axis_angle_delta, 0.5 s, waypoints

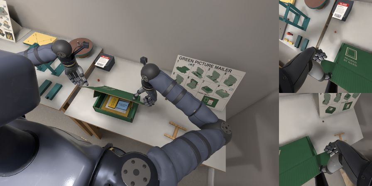R 421 -139 260, -29 49 -82, 42 -70 -57, 55, tips 15 12 125, 21 82 126, 4 82 126, -12 83 122, -28 84 109. L 416 179 260, -28 -50 -82, -40 -72 57, 55, tips 15 -12 125, 21 -82 126, 4 -82 125, -13 -82 122, -27 -85 110. Base. Camera 81 -221 885, 51 13 -85, 32 -95 4

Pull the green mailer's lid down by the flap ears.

right position: -5.1 -0.3 -5.3; rotation: 0.18 0.15 0.97 0.4; gripper: 5.5; thumb: 0.0 0.0 0.0; index: 0.0 0.0 0.0; little: 0.0 0.0 0.0
left position: -5.3 -0.2 -5.2; rotation: -0.72 -0.17 0.68 0.1; gripper: 5.6; thumb: 0.0 0.0 0.0; index: 0.0 0.0 0.0; ring: 0.0 0.0 0.0
base: 0.0 0.0 0.0
